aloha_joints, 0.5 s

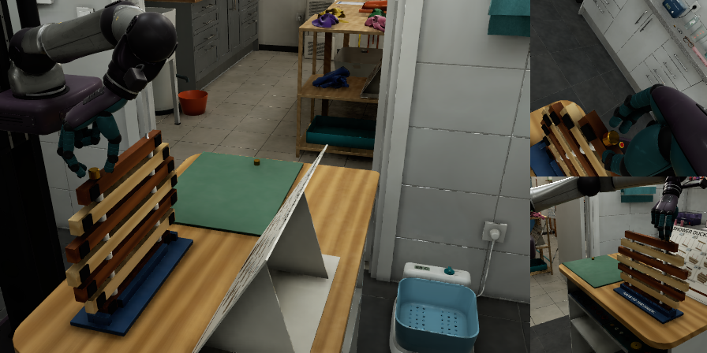R joints 17 73 -79 36 34 101 94, 500 -441 301, 0 0 -100, -89 -46 0, 29, tips 15 25 124, 23 69 126, 6 69 125, -10 39 64, -22 39 57. Torso joints 753. Base. Camera 1011 -1160 689, -26 86 -44, 96 28 0
[0.297, 1.281, -1.371, 0.631, 0.593, 1.770, 1.639, 0.30, 0.015, 0.025, 0.124, 0.023, 0.069, 0.126, 0.006, 0.069, 0.125, -0.010, 0.039, 0.064, -0.022, 0.039, 0.057, 0.753, 0.000, 0.000, 0.000]

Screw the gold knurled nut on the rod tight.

[0.024, 1.075, -1.310, 1.207, 0.574, 1.040, 0.795, 0.30, 0.015, 0.025, 0.124, 0.023, 0.069, 0.126, 0.006, 0.069, 0.125, -0.010, 0.040, 0.065, -0.022, 0.039, 0.059, 0.753, 0.000, 0.000, 0.000]
